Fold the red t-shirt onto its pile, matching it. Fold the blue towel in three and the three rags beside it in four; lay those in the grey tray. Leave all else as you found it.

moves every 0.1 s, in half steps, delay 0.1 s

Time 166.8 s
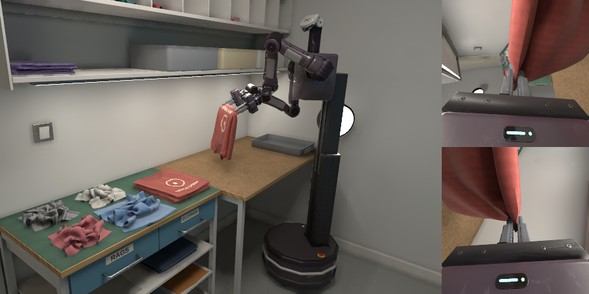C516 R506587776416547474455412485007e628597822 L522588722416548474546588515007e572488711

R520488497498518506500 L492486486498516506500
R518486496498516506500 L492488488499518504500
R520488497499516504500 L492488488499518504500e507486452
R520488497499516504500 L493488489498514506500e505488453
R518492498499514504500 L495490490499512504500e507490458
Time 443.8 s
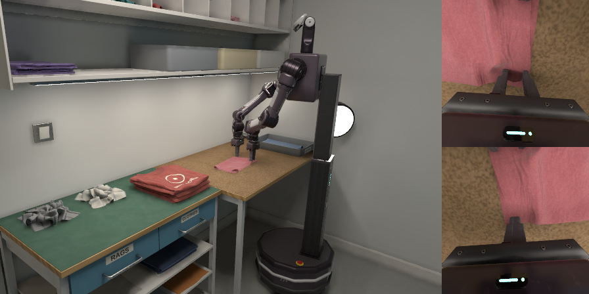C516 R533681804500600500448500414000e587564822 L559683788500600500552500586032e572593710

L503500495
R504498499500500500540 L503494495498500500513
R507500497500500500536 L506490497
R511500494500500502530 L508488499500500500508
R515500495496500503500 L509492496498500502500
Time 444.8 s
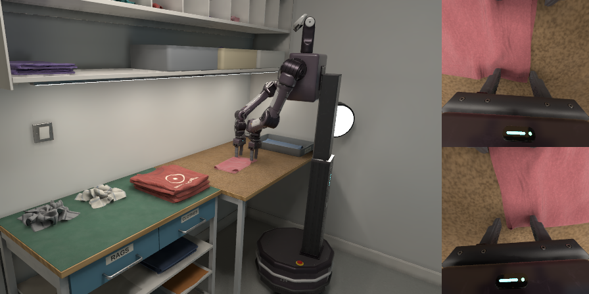C516 R536681804498600497448497414056e590563828 L561681788498600497552503586056e574594710

R502500498
R504506497 L503506504
R503512495 L505514507
R502516498 L503516506
R502516500 L502516500
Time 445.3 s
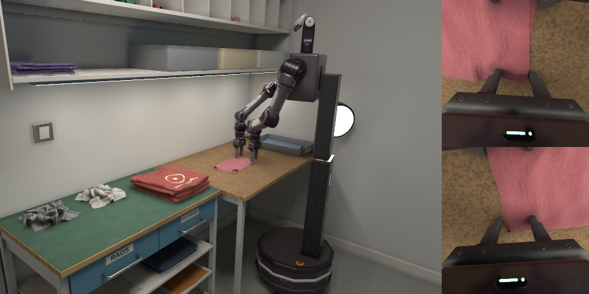C516 R536683803498600497448497414056e589564826 L562683789499600497552503586056e574594711

R502514498 L502516498
hold
R502512498498500500500 L502514498
R502510498 L502512498500502498500
L502510498
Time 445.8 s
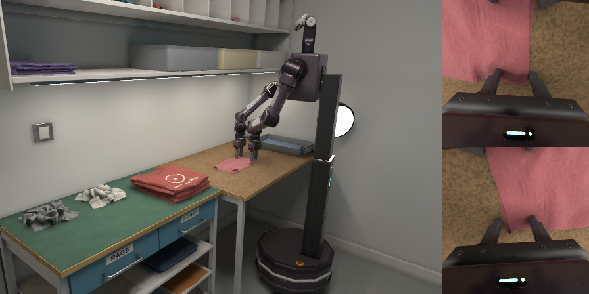C516 R536683803498600498449497414056e589565824 L562683789498600497552503586057e573593712

R502508498498500500495 L502510498500500500494
R501508496 L501508496
R501506494498500502492 L499508494500500500492
R499506492 L499508492498500500500
R498506490496500503500 L496508491
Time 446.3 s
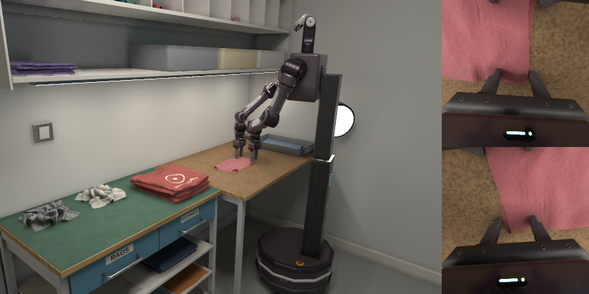C516 R536683803498600498448497414056e589565825 L561683789498600497552504585049e573593712

R498506488496500503492 L496508489498500500492
R495506487 L495508487
R495506485496500503493 L495510487498500500493
R495506483494500503500 L495510485496500503500
R497506484494500503494 L495510485496500503494
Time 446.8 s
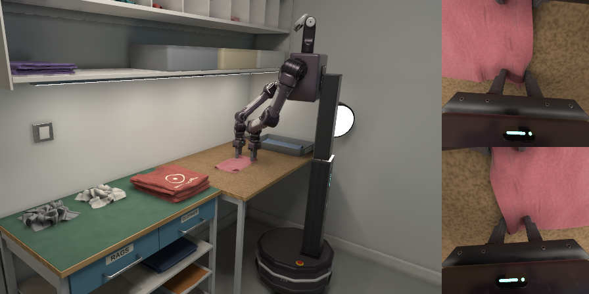C516 R535683802497600497448496414036e589565824 L561683788498600496552505585036e573593712

R495506483494500503500 L495512483496500501500
R495506483494500503494 L493512483496500501494
R494506481493500503500 L492512481494498503500
R494506481493500503494 L492510481494498503494
R494508479493500505500 L492512479
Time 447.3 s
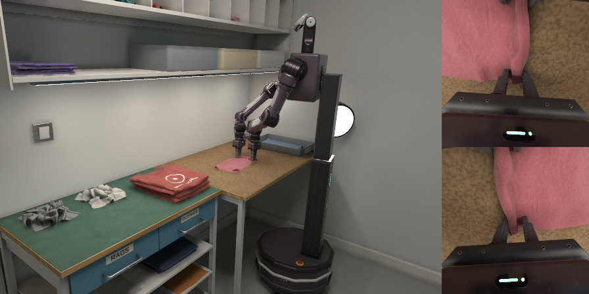C516 R535683801496600494448493415021e589565825 L561683787496600494552507585021e573593712

R494508479495500505493 L492512481496500501495
R492508477494500503500 L492512479496500501492
R491506475494500503493 L492512481
R492506477 L492512481498500500494
R497506486498500500496 L494512481
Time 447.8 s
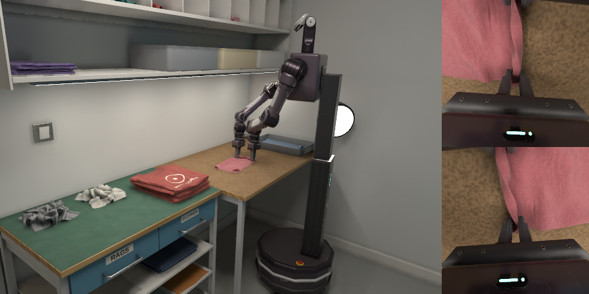C516 R533683799495600493449492415011e589565824 L559683786496600493552508585013e573593711

R495506485 L497512482
R500506488498500500497 L494514481
R500508488 L494512481496500501495
R500508490498500500497
hold
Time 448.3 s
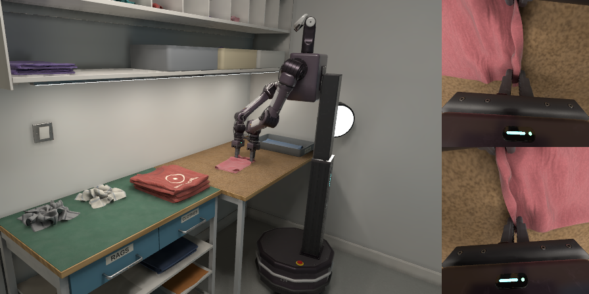C516 R532683798495600492448491415004e589565823 L558683784496600492552509585012e573593710

R500506492
hold
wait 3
R500498492 L497504484498498500500
R500490492498498500500 L495496483498496502500
R497476494498496500500 L493482485498496502500
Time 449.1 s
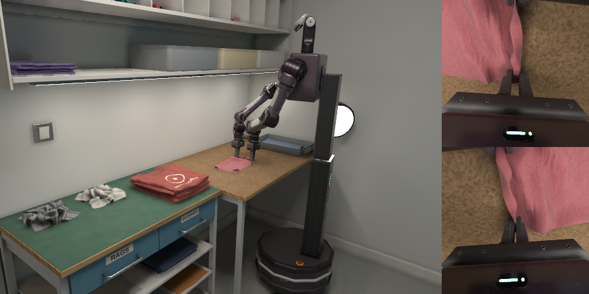C516 R532683797495600492449490415003e589565823 L558683784496600491552510585012e573594710

R497464496 L493468487498496502492
R500458498498502502500 L494460489498502502500
R497456496496506503500 L492458487496508503500
R496458499496512503500 L485456485494512503500
R492458500494514503500 L483458485494514503500
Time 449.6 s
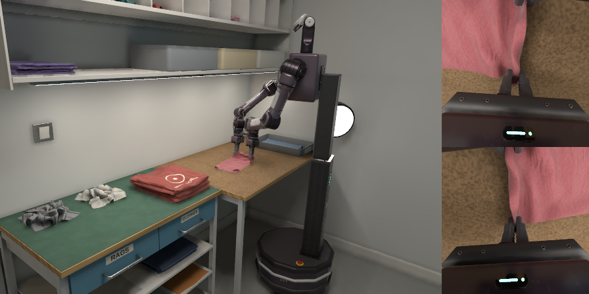C516 R531674796493599489448488415003e589561830 L555675780493599490552512585012e575595705

R491458498494514503500 L485458485494514503500
R493458497494516503500 L485458485494516503500
R498460500493518505500 L485462486493518505497
R499464504493520507500 L484464489492520510500
R499466506494522509500 L484466491492522510500
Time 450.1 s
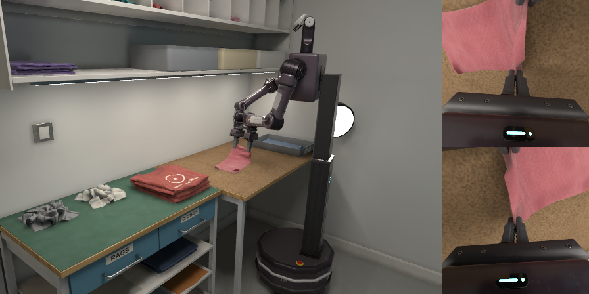C516 R528663796488598486437481425003e593557839 L550664776488598486563518575004e579596705

R501466506492522510500 L482468493492522510500
R501468506492522510500 L482468493492522510500
R499468506492522510500 L482466493492522510500
R501466506492522510500 L482466493492522510500
R501466506492522510500 L482466493492522512500
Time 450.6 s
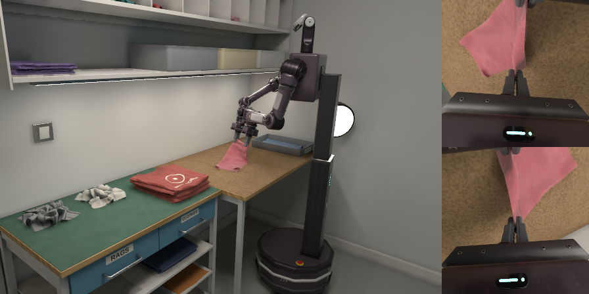C516 R528654798476595483425470441003e601556849 L545654775476595483575530559004e580596705

R501466508494522511500 L482466493492522512500
R500466508494522511500 L482466493492522510500e491498494
R499466506492522510500 L483466495492522510500e486498488
R501468506494522511500 L481468495494522511500e482496489
R501470506496522513500 L481470497496522513500
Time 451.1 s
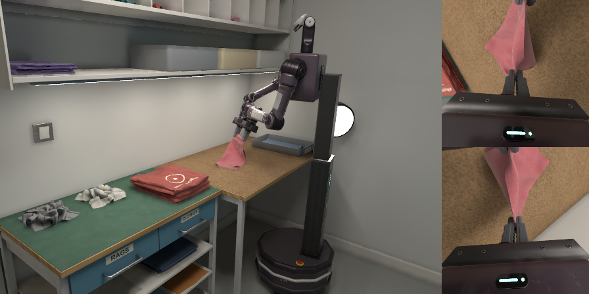C516 R528644801463591482418459461003e610555856 L540645774463591482582541539004e579596704

R501470504497522515500 L482470499497522515500
R503470506497522515500 L480468500497522515500e464490482
R503470506499522514500 L482470499496520513500
R503468504499520514500 L482470501499520514500
R501468504497520515500e516494511 L482470503499522514500e461486485
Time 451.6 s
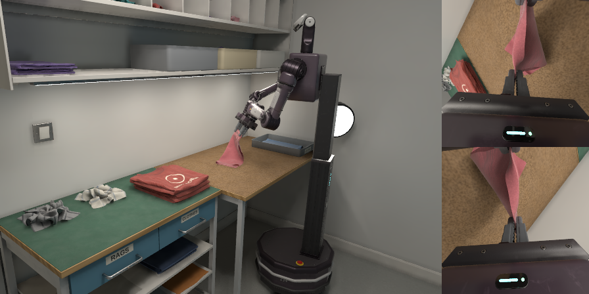C516 R528636803448585489418447480003e618555860 L534637774448585488582553521004e572594699

R503470506497522515500 L480468502497522515500e456482482
R503470506499522514500 L482468501497520515500
R503470506499520514500 L482468501498520513500
R503468506497520515500 L482470503498522513500
R505472505498518513500 L484472501498520513500e453474486
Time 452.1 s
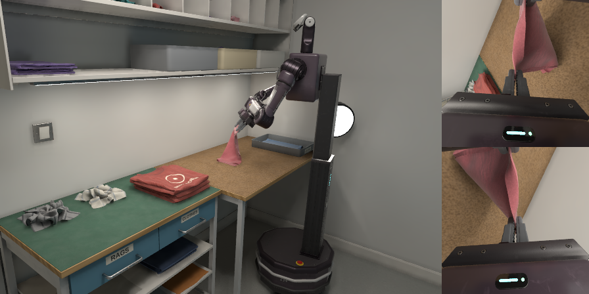C516 R528628805436577499423436497003e624554863 L529628775436577499577564503004e562590695

R503478504500516510500 L488476500498514511500e457474486
R500484502500512508500 L492484500498510509500e470480493
R502488502499508506500 L494490499499508504500e482488499
L498494498500504502500e490494500
hold
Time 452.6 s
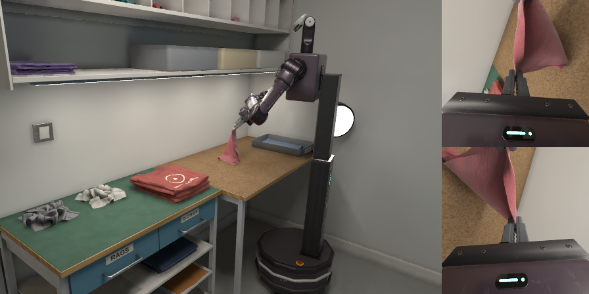C516 R529622806430571507430429507003e626554863 L525623776430571507571570492004e554585692

R502498500
hold
hold
hold
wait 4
B495506496
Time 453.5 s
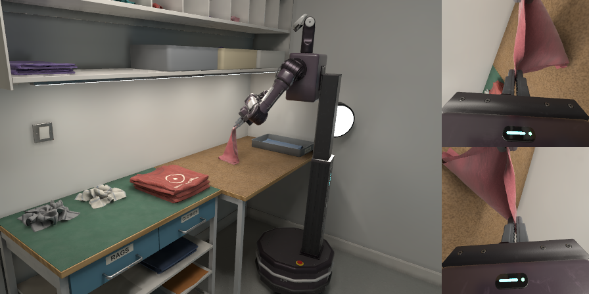C516 R529622806429570507430429508003e626554864 L525623776430571507570571492004e553585692

B486516488
B476527480
B469535475
B464542472
B462544470
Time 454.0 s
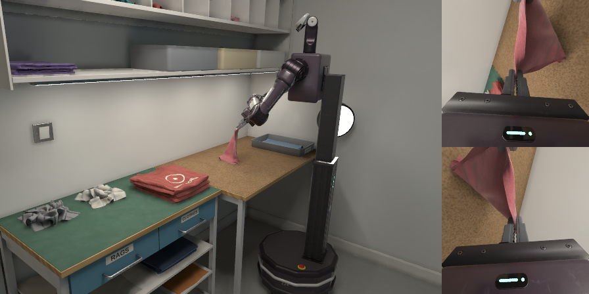C516 R536622799430571511430429512003e637555850 L531623770430571511570571488004e555585682

B463543469
B467539471
B473532477
B480523484
B490512491
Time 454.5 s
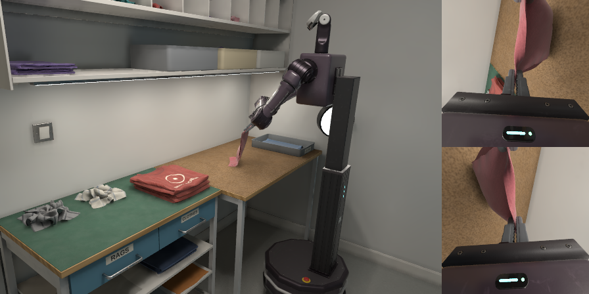C516 R550622779432570519432429519003e655555821 L541623751432571519568571481004e555585664

hold
hold
hold
hold
hold
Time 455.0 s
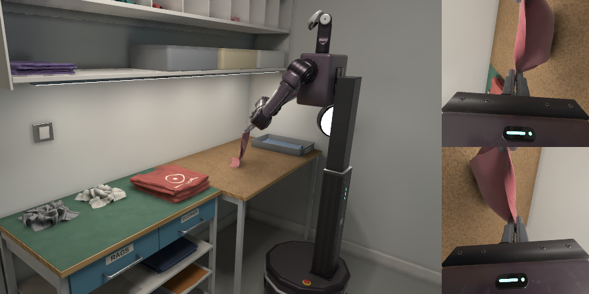C516 R551623779432571520432429520003e657554817 L542623750432571519568571480004e555585662

hold
hold
hold
hold
hold
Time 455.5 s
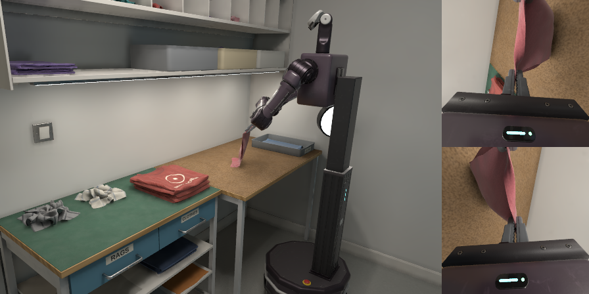C516 R551622777432570520432429520003e657554817 L542623749432571520568571480004e555585661

hold
hold
hold
hold
hold
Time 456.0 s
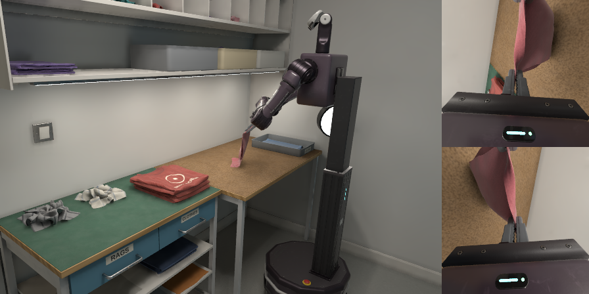C516 R551622778432570520432429520003e657554817 L542623749432571520568571480004e555585661

hold
R501498497
hold
L501498497
R500494500501502502500 L498494501501502502500
R499490503501506504500 L493488505501506504500
R498486505503510507500 L488482509502510506500
R496482506504512509500 L487480511503512507500
